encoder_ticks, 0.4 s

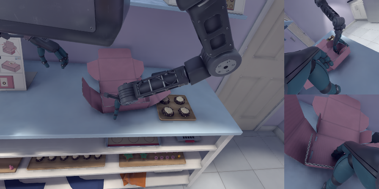R joints 22 47 -102 107 -27 -56 118, 218 -124 23, -7 20 -98, 100 1 -7, 92, tips 15 -7 124, 21 100 125, 4 99 124, -13 101 121. L joints -23 27 -2 124 -115 83 108, 284 179 208, 0 -11 -99, -2 99 -11, 59, tips 15 -10 124, 21 -84 126, 4 -84 125, -12 -84 122. Torso joints 720. Base. Camera -351 -196 624, 77 -6 -64, 3 -99 13
2296,2579,882,3270,1745,1407,3385,92,15,-7,124,21,100,125,4,99,124,-13,101,121,1786,2355,2020,3463,736,2993,3280,59,15,-10,124,21,-84,126,4,-84,125,-12,-84,122,720,0,0,2048

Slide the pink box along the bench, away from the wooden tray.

2266,2524,895,3252,1761,1362,3387,93,15,-8,125,21,101,125,4,102,126,-13,101,122,1783,2357,2023,3466,738,2993,3277,59,15,-10,124,21,-83,125,4,-84,125,-12,-84,122,719,0,0,2048
